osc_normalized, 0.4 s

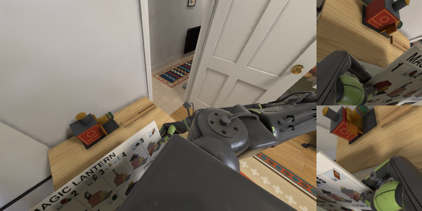R 193 -228 953, 6 97 -21, 85 -16 -50, 0, tips 16 38 124, 27 49 125, 6 51 124, -10 40 61, -21 39 55. L 263 151 954, -29 -93 -21, -86 16 49, 0, tips 14 -40 124, 19 -52 125, 6 -53 124, -9 -40 59, -21 -40 53. Base. Head -52 47. Camera 69 -61 1414, 42 -54 -73, -79 -61 0

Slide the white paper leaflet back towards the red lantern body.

[0.312, -0.060, 0.040, -0.005, 0.004, 0.014, 1.00, 0.000, 0.000, 0.000, 0.000, 0.000, 0.000, 0.000, 0.000, 0.000, 0.001, 0.006, -0.015, -0.004, 0.004, -0.014, 0.307, -0.053, 0.038, 0.000, 0.000, 0.000, 1.00, 0.000, 0.000, 0.000, -0.001, -0.008, 0.003, 0.000, 0.000, 0.000, -0.006, -0.006, -0.002, -0.002, -0.005, -0.011, 0.000, 0.000, 0.000, 0.000, 0.000]
